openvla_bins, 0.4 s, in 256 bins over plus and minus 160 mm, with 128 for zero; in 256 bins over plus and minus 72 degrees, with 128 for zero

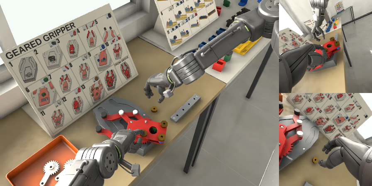R 53 15 857, -1 70 72, -74 -49 46, 27, tips 13 19 104, 20 60 105, 5 59 105, -8 34 55, -18 33 48. L -11 165 722, 29 54 79, -21 84 -50, 0, tips 27 -65 79, 24 -93 102, 4 -33 54, -8 -31 50, -19 -31 46. Base. Camera 701, 1 -69 -72

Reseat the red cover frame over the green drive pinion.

129 125 125 128 128 128 87 128 128 128 127 127 128 128 128 128 128 128 128 128 128 129 128 128 128 128 128 128 0 128 128 128 128 128 128 128 128 128 128 128 128 128 128 128 128 128 128
